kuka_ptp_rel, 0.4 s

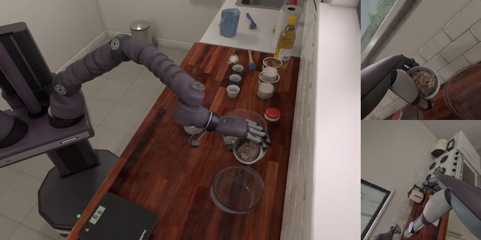R joints 3 -30 23 132 79 12 7, 437 -23 392, 40 92 -5, 90 -40 -18, 114, tips 15 -24 137, 21 109 141, 4 109 141, -13 110 136, -28 111 118. L joints 54 37 43 62 70 -38 -109, 690 708 155, 29 46 -84, -57 -62 -54, 86, tips 16 5 141, 21 -96 141, 4 -97 141, -12 -94 136, -28 -95 120. Torso joints 513. Camera 1065 332 837, -64 24 -73, 40 91 -5

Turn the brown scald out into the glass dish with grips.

L: PTP_REL {A1 -0.29, A2 0.52, A3 -0.24, A4 -1.08, A5 0.33, A6 0.52, A7 -1.42}
L: GRIP(71.3)
